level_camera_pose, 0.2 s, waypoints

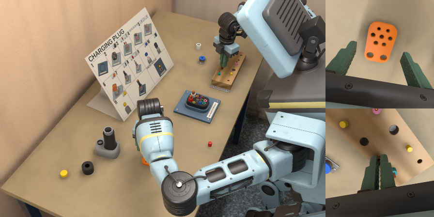R 273 1023 1291, 1 100 1, 58 0 -81, 5. L -43 1046 821, 0 100 1, -96 0 26, 76. Base. Camera 1091, 0 71 70, 100 0 0
R568756573501600501558500419005 L489761455500600501404500526076 B500500500

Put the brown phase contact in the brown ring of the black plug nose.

R566742568501600501559500419000 L489761455500600501404500528076 B500501500
